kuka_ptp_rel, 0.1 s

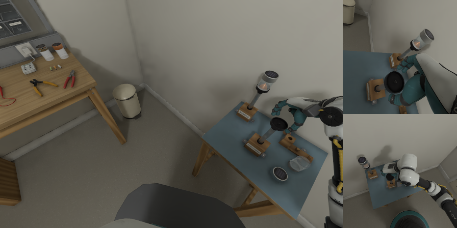R joints 23 39 123 49 -97 9, 476 -313 979, -2 2 -100, 96 29 -1, 64, tips 15 7 124, 23 87 126, 6 87 125, -10 41 65, -21 40 59. Torso joints 318. Base. Camera 94 13 1411, 60 15 -79, 23 -97 -2

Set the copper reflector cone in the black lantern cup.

PTP_REL {A1 0.25, A2 -0.30, A3 0.00, A4 -0.17, A5 -0.35, A6 -0.05}
GRIP(64.3)
SET_ring({ring_x 0.0, ring_y -1.0, ring_z 0.2})
